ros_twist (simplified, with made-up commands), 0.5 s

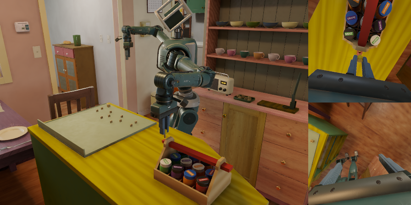R 399 -310 302, 0 0 -100, 0 -100 0, 110. L 130 741 177, 0 0 -100, 66 75 0, 15. Base. Camera 147 1632 624, 2 -94 -34, -100 -2 -1

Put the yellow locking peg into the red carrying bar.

right_twist: {linear: {x: 0.000, y: 0.000, z: 0.000}, angular: {x: 0.00, y: 0.00, z: 0.00}}
right_gripper: {position: 0.110}
left_twist: {linear: {x: -0.005, y: 0.002, z: -0.023}, angular: {x: 0.00, y: 0.00, z: 0.00}}
left_gripper: {position: 0.008}
cmd_vel: {linear: {x: 0.000, y: 0.000}, angular: {z: 0.000}}
